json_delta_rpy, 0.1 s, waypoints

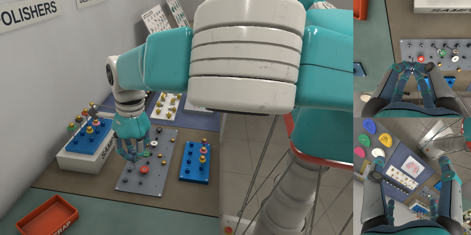R 355 -223 1182, 0 0 -100, 0 100 0, 126, tips 0 -73 123, 72 0 123, 0 72 123, -72 0 123. L 491 284 947, 1 0 -100, 78 -63 1, 3, tips 0 8 123, 8 0 124, 0 -8 123, -9 0 123. Camera 293 676 1341, 20 -81 -55, -96 -26 4

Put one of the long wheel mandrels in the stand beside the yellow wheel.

{"right": {"position": {"x": -0.1, "y": 0.6, "z": -0.4}, "rotation": {"roll": 0.0, "pitch": 0.0, "yaw": -0.7}}, "left": {"position": {"x": -74.6, "y": -30.6, "z": 0.0}, "rotation": {"roll": 0.0, "pitch": 0.3, "yaw": 0.5}, "grip": 0.00, "thumb": {"thumb_x": 0.0, "thumb_y": -6.1, "thumb_z": -3.5}, "index": {"index_x": -11.0, "index_y": 0.0, "index_z": -6.1}, "middle": {"middle_x": 0.0, "middle_y": 10.1, "middle_z": -6.2}, "ring": {"ring_x": 10.4, "ring_y": 0.0, "ring_z": -5.8}}}
